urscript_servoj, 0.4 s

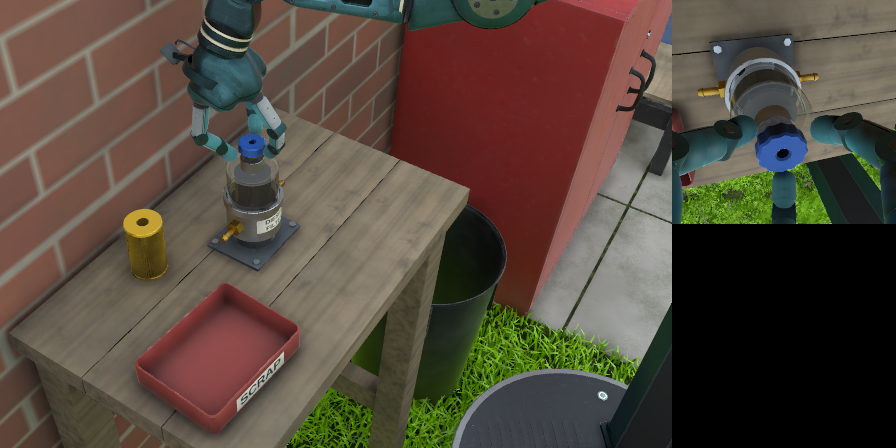R joints 9 51 42 14 -72 146, 632 -81 998, -24 -10 -97, -89 -38 26, 44, tips 0 -30 153, 26 15 152, -26 15 153. Torso joints 812. Camera 578 771 1676, -6 -72 -70, -100 3 5
servoj([0.1545, 0.8928, 0.7323, 0.2372, -1.2598, 2.5548])
rq_move(179)
set_thumb([0.000, -0.030, 0.153])
set_index([0.026, 0.015, 0.152])
set_middle([-0.026, 0.015, 0.153])
set_torso([0.812])

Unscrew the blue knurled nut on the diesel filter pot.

servoj([0.1485, 0.8895, 0.7426, 0.1000, -1.2096, 2.9081])
rq_move(180)
set_middle([-0.025, 0.015, 0.152])
